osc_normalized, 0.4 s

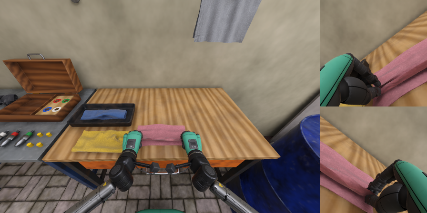R 439 -119 826, 56 0 -83, 83 1 56, 0, tips 17 38 125, 22 51 126, 8 49 126, -13 47 122, -28 49 109. L 439 101 830, 56 -1 -83, -83 0 -56, 0, tips 14 -41 125, 20 -54 126, 1 -50 126, -13 -47 122, -28 -49 110. Base. Head 0 34. Camera 140 0 1310, 75 0 -66, 0 -100 0

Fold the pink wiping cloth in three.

[-0.013, 0.002, -0.010, 0.001, -0.011, 0.001, 1.00, 0.000, 0.000, 0.000, 0.000, 0.000, 0.000, 0.000, 0.000, 0.000, 0.000, 0.000, 0.000, 0.000, 0.000, 0.000, -0.014, 0.002, -0.010, 0.000, 0.000, 0.000, 1.00, 0.000, 0.000, 0.000, 0.000, 0.000, 0.000, 0.000, 0.000, 0.000, 0.000, 0.000, 0.000, 0.000, 0.000, 0.000, 0.000, 0.000, 0.000, 0.000, 0.000]
